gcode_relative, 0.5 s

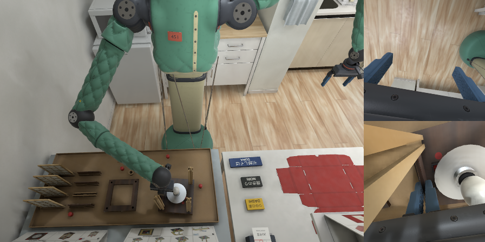R 691 -114 93, 0 -8 -100, 7 99 -8, 6. L 150 848 316, 0 0 -100, 0 -100 0, 110. Base. Camera 983 24 1146, -57 -4 -82, -2 100 -3

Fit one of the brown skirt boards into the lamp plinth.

T1 G91 G1 X-0.5 Y-0.1 Z-12.3 A0.0 B0.0 C0.0 S20.5
